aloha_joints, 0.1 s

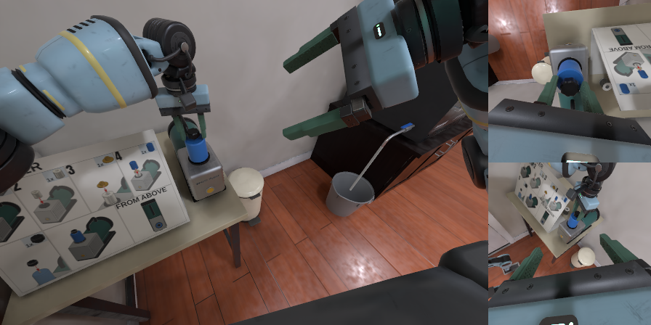R joints 105 46 -31 131 -90 90 -3, 424 -138 1184, 49 60 -64, 87 -26 42, 110. L joints 126 7 -87 59 -85 97 -129, 604 36 1011, 1 0 -100, 4 100 0, 43. Torso joints 397. Base. Head -12 46. Camera 196 -17 1302, 68 -14 -72, -21 -98 0
[2.195, 0.120, -1.521, 1.038, -1.486, 1.695, -2.251, 0.39, 1.836, 0.810, -0.546, 2.291, -1.564, 1.565, -0.056, 1.00, 0.397, 0.000, 0.000, 0.000, -0.209, 0.803]

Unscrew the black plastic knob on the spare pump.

[2.191, 0.117, -1.512, 1.038, -1.498, 1.702, -2.624, 0.39, 1.836, 0.810, -0.545, 2.291, -1.564, 1.565, -0.056, 1.00, 0.397, 0.000, 0.000, 0.000, -0.210, 0.801]
